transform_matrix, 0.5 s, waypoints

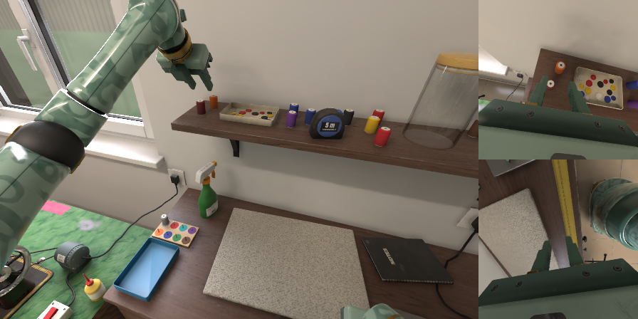R 316 -120 935, 24 1 -97, -97 -1 -24, 29. L 652 307 1319, 66 0 -75, 0 -100 1, 40. Base. Head 18 34. Camera 125 27 1476, 79 26 -56, 31 -95 0
right matrix: 0.009 -0.971 0.241 0.316 -1.000 -0.006 0.013 -0.120 -0.011 -0.241 -0.970 0.935; gripper: 0.029
left matrix: 0.750 0.002 0.661 0.652 0.006 -1.000 -0.004 0.307 0.661 0.007 -0.750 1.319; gripper: 0.040
base: 0.000 0.000 0.000
head: 0.314 0.594

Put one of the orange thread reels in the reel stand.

right matrix: 0.009 -0.971 0.241 0.316 -1.000 -0.006 0.013 -0.119 -0.011 -0.241 -0.971 0.935
left matrix: 0.741 0.007 0.672 0.695 0.009 -1.000 0.001 0.306 0.671 0.005 -0.741 1.289
head: 0.314 0.596
